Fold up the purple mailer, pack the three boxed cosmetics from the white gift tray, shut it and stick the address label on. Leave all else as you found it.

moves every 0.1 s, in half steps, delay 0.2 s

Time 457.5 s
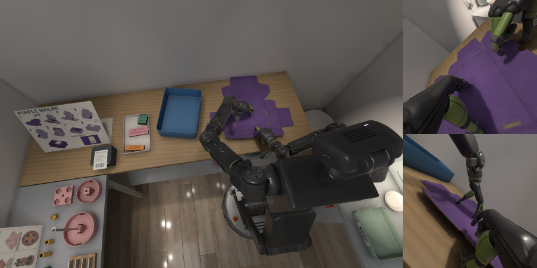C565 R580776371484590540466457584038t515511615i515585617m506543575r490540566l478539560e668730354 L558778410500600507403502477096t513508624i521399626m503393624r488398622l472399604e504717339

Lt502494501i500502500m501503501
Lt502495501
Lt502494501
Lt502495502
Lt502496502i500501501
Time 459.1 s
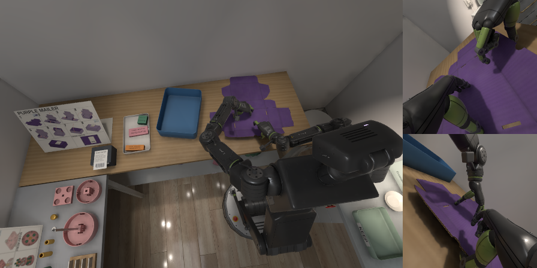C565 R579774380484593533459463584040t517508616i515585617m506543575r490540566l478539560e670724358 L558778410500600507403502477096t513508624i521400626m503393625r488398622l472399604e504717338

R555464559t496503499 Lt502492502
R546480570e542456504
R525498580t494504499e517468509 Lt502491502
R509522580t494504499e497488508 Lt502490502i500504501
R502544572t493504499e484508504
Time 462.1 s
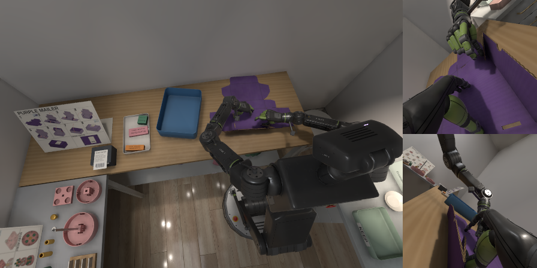C565 R582770388435575509425434510038t515510615i515585617m506543575r490540566l478539560e691723349 L558778410501600507402502478096t513508624i521400626m504395625r488398622l472399604e504717338

R495498513495522480500t501499500 Lt502495501
R503480527495524480500
R522454545498514489500 Lt502495501
R542442551t501499500 Lt502496501i500500501
R557438543 Lt502497501
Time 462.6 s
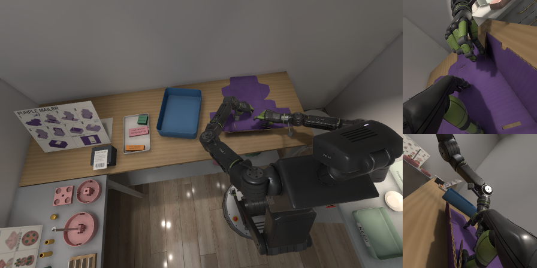C565 R581769389442581514422441519039t515510615i515585617m506543575r490540566l478539560e691718351 L558778410500600507402502478096t513508624i521400626m504394625r488398622l472399604e504717338

R562458546499500496500
R559488566498500489500 Lt502498501i500499500m500501501
R554508581496500484500
R551518587495500483500
R551526587496500484500 Lt502496501i500500499m500502501
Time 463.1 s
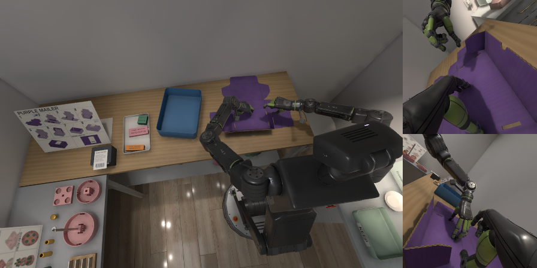C565 R597758406449585514418447522040t515509615i515585617m506543575r490540566l478539560e698703355 L558778410500600507403502478096t513508624i521400626m504395624r488398622l472399604e504717338

R549534582496500487500 Lt502492502i500502500m500503501
R548542578498502489500 Lt502491502
R545548578499502490500 Lt502493502i500502501
R533538559499500493500 Lt502495502i500501501m500502501
R516516529 Lt502496501
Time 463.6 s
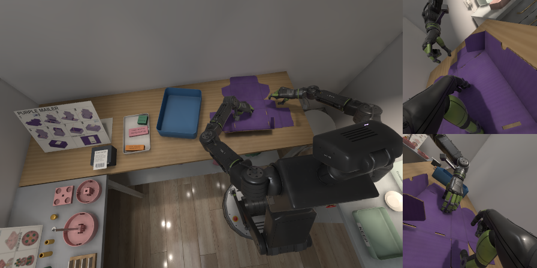C565 R612768429460591511412458524040t515509615i515585617m506543575r490540566l478539560e688701363 L558778410500600507402502478096t513508624i521400626m504395624r488398622l472399604e504717338

hold
Lt502494502
Li500501500
R503510500
R507528502 Lt502493502m500503501
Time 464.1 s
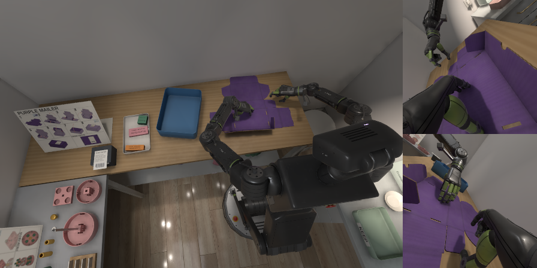C565 R615772434462592510411460524040t515509615i515585617m506543575r490540566l478539560e680704365 L558778410500600507402502478096t513508624i521400626m504395624r488398622l472399604e504717338

R506532500
R503524500 Lt502494501m500502501
R501518499 Lt502495501
R500514500
R492510500 Lt502496501i500501500
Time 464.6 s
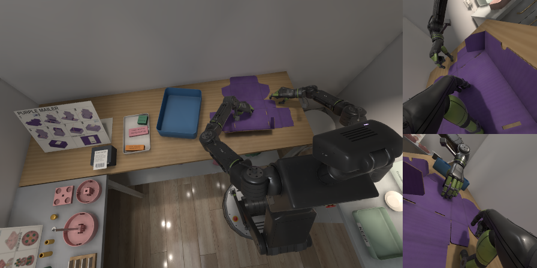C565 R616778434462592510411460524040t515509615i515585617m506543575r490540566l478539560e677708365 L558778410500600507402502478096t513508624i521400626m504395624r488398622l472399604e504717338

R476506498 Lt502497501
R465506495t500500501 Li500500501
R461504496t500499501 Lt502498501m500501501
R469504496 Li500499500
R479506495 Lt502497501
